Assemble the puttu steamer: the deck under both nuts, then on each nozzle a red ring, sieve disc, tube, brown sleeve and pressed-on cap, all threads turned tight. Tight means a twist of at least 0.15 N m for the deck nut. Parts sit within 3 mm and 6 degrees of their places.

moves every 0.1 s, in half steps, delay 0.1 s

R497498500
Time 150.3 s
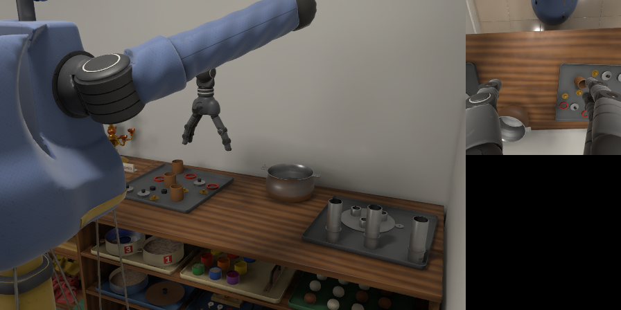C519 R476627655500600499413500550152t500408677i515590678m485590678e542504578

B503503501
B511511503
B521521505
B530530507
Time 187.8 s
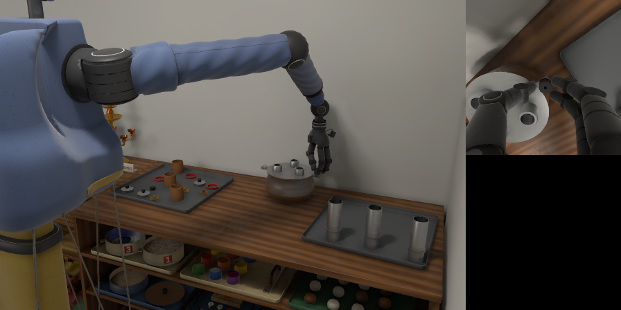C519 R590672703500600500558500418026t500475677i515524678m485524678e542534614

R496496498499422498500
R496496498499466498500
hold
hold
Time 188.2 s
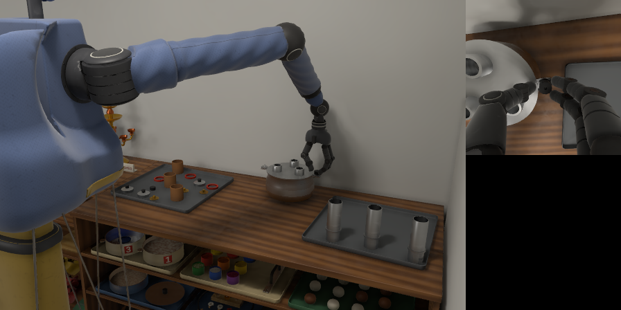C519 R590671703500600500582499443026t500475677i515524678m485524678e541530616

hold
hold
R496502498t500502500i500499500m500498500
R496506495t500505500i500496500m500495500
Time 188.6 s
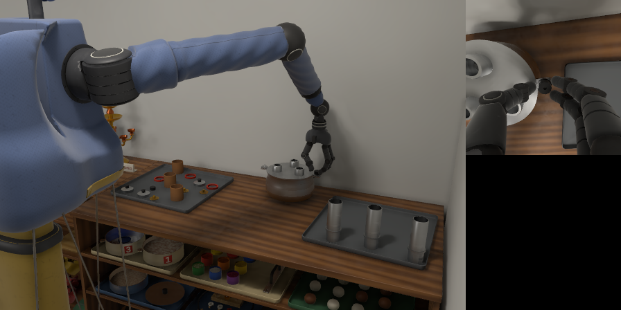C519 R590672703500600500582499443025t500476677i515524678m485523678e541530616

R497504492t500505500e503526500
Rt500505500i500496500m500495500e503524500
Rt500505500i500496500m500495500
R496496498500508500500t500500499i500496500m500498500
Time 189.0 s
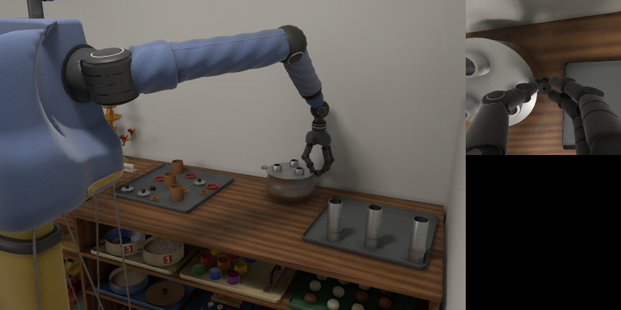C519 R590673702500600500582500443017t500479677i515519678m485519679e542532615

R496498498500546500500t500500499i500495500m500500499
R499498498501586502500t500505498i500498499m500496498
R499498498501606502500t500511497i500495498m500492497
R499498498500612500500t500516494i500492496m500488496
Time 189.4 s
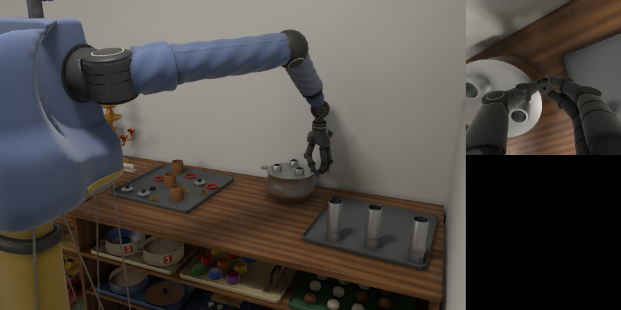C519 R590673702500600500542500409015t500480677i515518678m485518678e544537612

R499496498500612500500t500517494i500491496
R500496497500612500500
R499496496500610500500t500515494e499538506
R499496496500606500500
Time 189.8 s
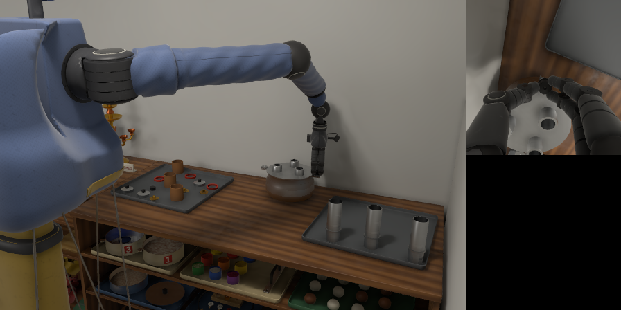C519 R590673702500600500453500412013t500481676i515518677m485517678e545544610

R498496494500606500500
R498496494500606500500
R498496494500606500500
R496496495500606500500
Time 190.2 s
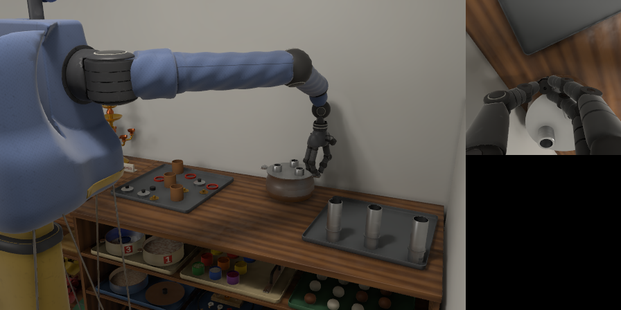C519 R591673702500600500408500461014t500481676i515518677m485517678e546551608

R496496495500606500500e494530505
R496496495500602500500
R495496496500602500500
R495496496500602500500
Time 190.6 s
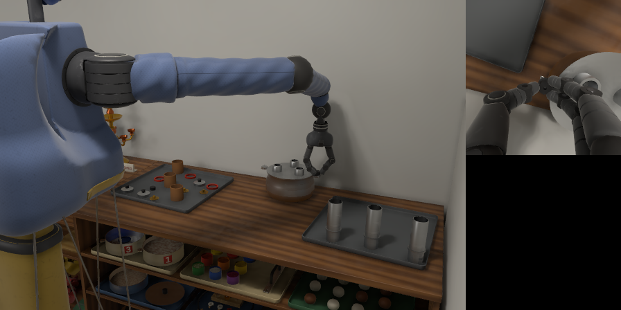C519 R591673701500600500407500536013t500482676i515518677m485517678e547556606

R495496496502600499500e493526508
R495496496502600499500
R493496498501602502500
R493496498501602502500i500489496m500489496
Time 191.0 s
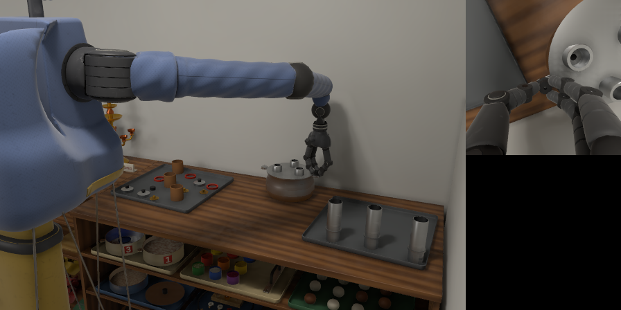C519 R591673701500600500457500590013t500482676i515518677m485517678e547560604

R494496499500600500500
R494496499500600500500e492520516
R494496499500602500500
R496496501500602500500
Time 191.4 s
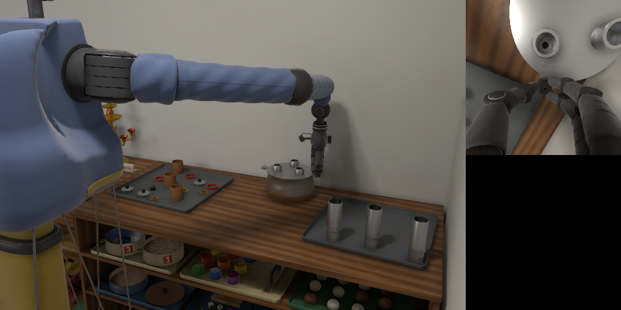C519 R590673701500600499539500592013t500482676i515518677m485517678e547564604

R496496501503602500500
R496496501502600499500
R496498501500600500500e489518518
R496496501500586500500
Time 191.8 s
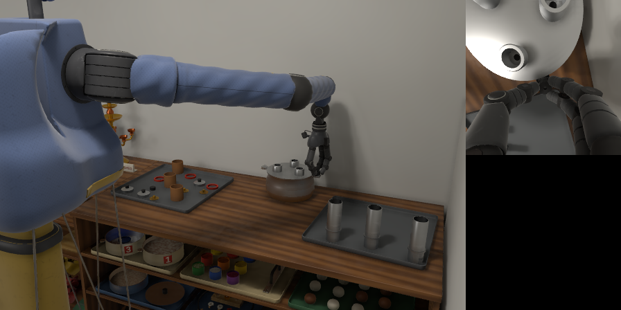C519 R590673701500600500587500550013t500482676i515518677m485517678e546568604

R497496500500548500500
hold
hold
Rt500512496i500491497m500491497
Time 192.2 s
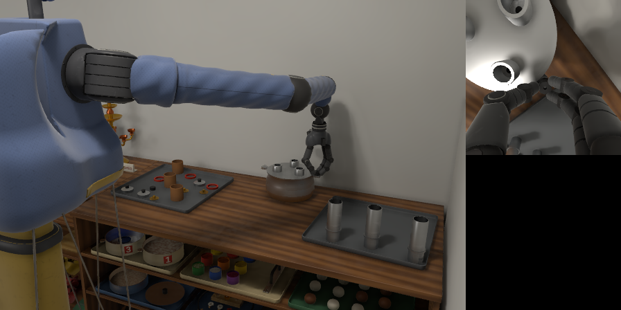C519 R590673701500600500595500530013t500482676i515518677m485517678e546569604

R498494497502492499500t500505498i500496499m500496499e500488510
R498492497500460500500t500499500i500501500m500501500e498472511
R498492497500424500500t500498500i500502500m500502500
R498492497500404500500t500497500i500503500m500503500
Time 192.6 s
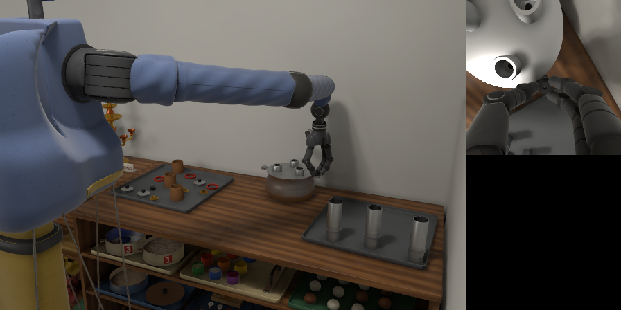C519 R590673701500600500578500563018t500479677i515521678m485519678e547565604

R499490498500398500500t500496500i500503500m500504500
R499490498500398500500i500502500m500504500
R499492498499400498500
R499494498499398498500t500498500m500502500e493480515
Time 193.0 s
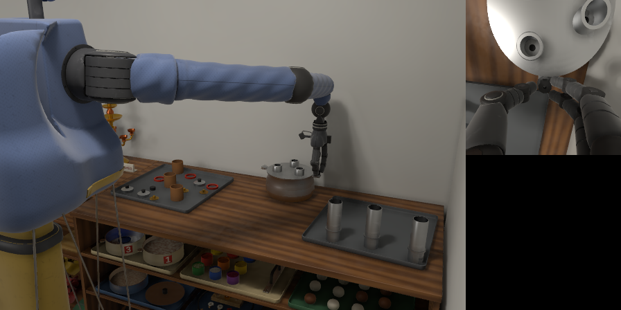C519 R590672701500600500523500597024t500476677i515523678m485522678e547561604

R499496498500398500500i500501500
R499494498500398500500m500501500
R499494498500400500500
R498496501500398500500
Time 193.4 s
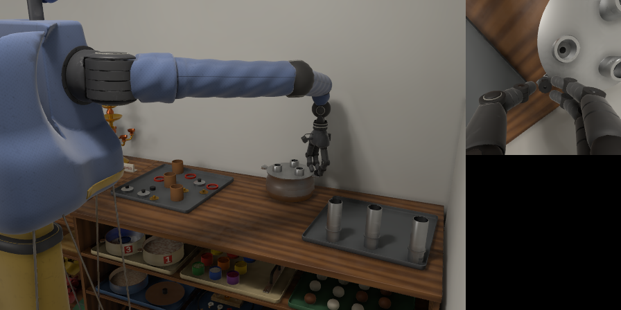C519 R590671701500600500450500587026t500475677i515524678m485523678e547556605

R498496501499398498500e488482521
R498496501500398497500
R497494500500398500500
R497496500500396500500
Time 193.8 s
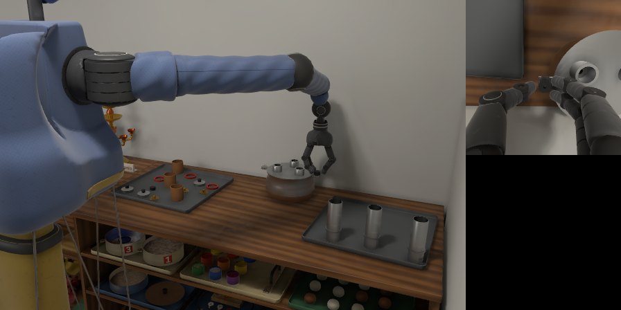C519 R591672701500600500404500529027t500475677i515524678m485524678e547551606

R497496502499400498500e487484527
R496496501499408498500
R496494501500410500500
R496496498500406500500
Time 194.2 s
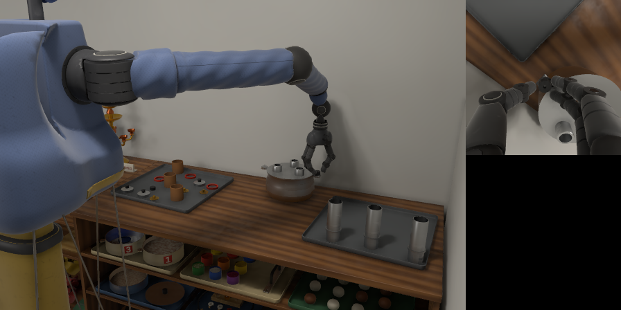C519 R591672702500600500409500460027t500475677i515524678m485524678e546547609

R496494501502398499500
R496494501500394497500
R496496501499394498500
R494496502499394498500
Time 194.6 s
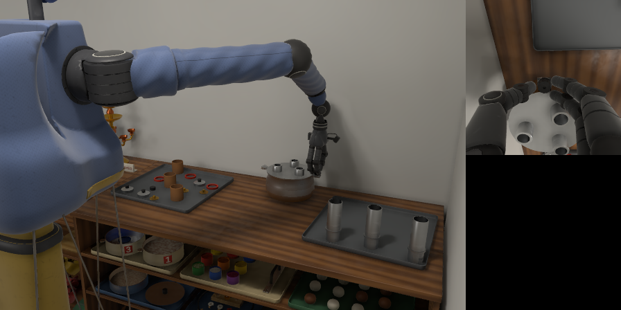C519 R591672702500600500462500407027t500475677i515524678m485524678e545541610

R493496500500390500500
R494494499500388500500
R495494496499388498500
R495494496499388498500
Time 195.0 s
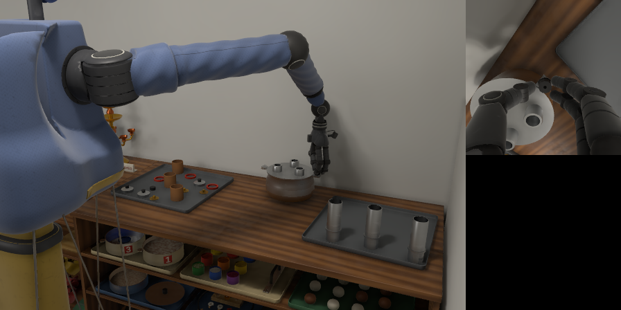C519 R590672702500600500542500409027t500475677i515524678m485524678e543534613

R495496496500392500500
R496496498500426500500
hold
R496496498500494500500
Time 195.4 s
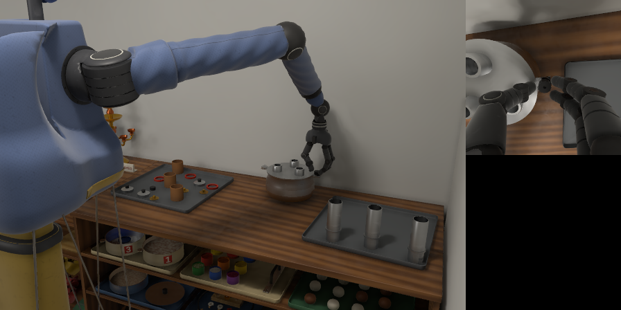C519 R590671702500600500583500444027t500475677i515524678m485524678e541529616

R498498497
hold
hold
hold
R497502500t500505500i500495500m500495500
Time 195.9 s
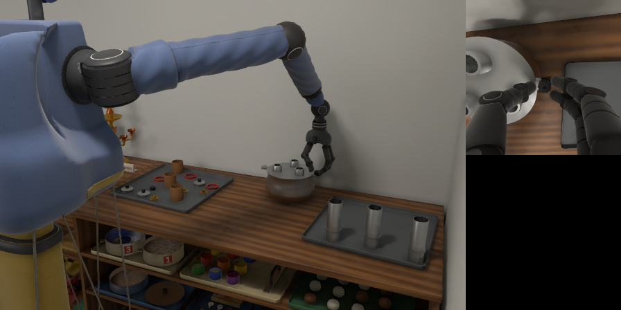C519 R590672702500600500583500444026t500475677i515524678m485524678e541529615

R496506498
R496506498500502500500t500505500i500495500m500495500
Rt500505500i500495500m500495500
Rt500501500i500495500m500499500
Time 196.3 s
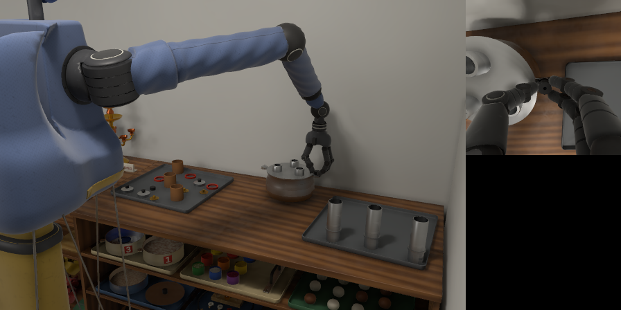C519 R590673702500600500583500444017t500479677i515519678m485519678e541530616

R499496498502508499500t500503499i500498499m500497499
R499496498502546499500t500509496i500494497m500493497
R499496498500586500500t500513494i500492496m500490496
R499496498500606500500t500511495i500493497m500492497
